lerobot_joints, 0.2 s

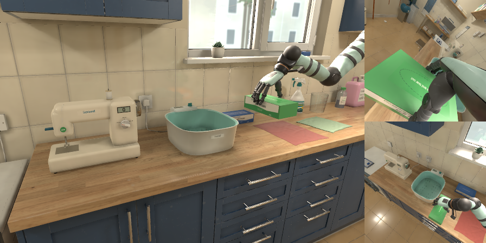R joints -20 36 84 -58 -80 42, 552 311 255, 3 -4 -100, 79 61 0, 96, tips 15 -20 118, 26 107 124, 5 101 126, -16 101 122, -39 96 106. Torso joints 494. Base. Camera 719 1412 500, 20 -93 -32, -98 -22 0
{"j1.pos": -19.7, "j2.pos": 36.4, "j3.pos": 84.3, "j4.pos": -58.3, "j5.pos": -79.9, "j6.pos": 41.8, "grip.pos": 100, "thumb_x.pos": 15.5, "thumb_y.pos": -19.8, "thumb_z.pos": 118.3, "index_x.pos": 26.1, "index_y.pos": 107.4, "index_z.pos": 123.6, "middle_x.pos": 5.0, "middle_y.pos": 100.6, "middle_z.pos": 125.9, "ring_x.pos": -15.6, "ring_y.pos": 101.1, "ring_z.pos": 122.1, "little_x.pos": -38.5, "little_y.pos": 96.5, "little_z.pos": 106.1, "t1.pos": 494.3, "forward.pos": 0.0, "left.pos": 0.0, "turn_left.pos": 0.0}

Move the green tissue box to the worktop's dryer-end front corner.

{"j1.pos": -19.8, "j2.pos": 36.6, "j3.pos": 84.1, "j4.pos": -58.3, "j5.pos": -79.9, "j6.pos": 41.8, "grip.pos": 97, "thumb_x.pos": 15.3, "thumb_y.pos": -13.0, "thumb_z.pos": 120.2, "index_x.pos": 27.1, "index_y.pos": 102.4, "index_z.pos": 125.6, "middle_x.pos": 5.0, "middle_y.pos": 96.8, "middle_z.pos": 126.3, "ring_x.pos": -16.6, "ring_y.pos": 99.9, "ring_z.pos": 122.3, "little_x.pos": -38.9, "little_y.pos": 96.6, "little_z.pos": 106.3, "t1.pos": 494.3, "forward.pos": 15.6, "left.pos": 11.1, "turn_left.pos": 0.1}
